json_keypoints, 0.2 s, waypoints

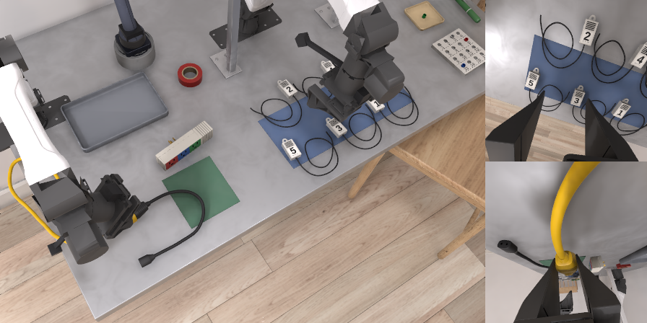R 410 -231 43, -6 64 -76, -99 -13 -3, 31. L 403 272 115, -3 -9 -100, -13 99 -8, 67. Camera 834 -274 1025, -37 29 -88, 54 84 6
{"right": {"points": [417.3, -308.5, 134.9, 435.6, -227.9, 44.1, 384.9, -234.6, 42.4]}, "left": {"points": [406.6, 281.9, 234.8, 397.1, 314.6, 111.8, 408.1, 228.6, 118.9]}}

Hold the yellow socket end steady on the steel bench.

{"right": {"points": [412.1, -273.6, 139.7, 426.1, -194.9, 47.8, 385.0, -198.6, 47.7]}, "left": {"points": [412.4, 265.0, 224.3, 396.2, 287.7, 100.3, 416.7, 207.0, 111.3]}}
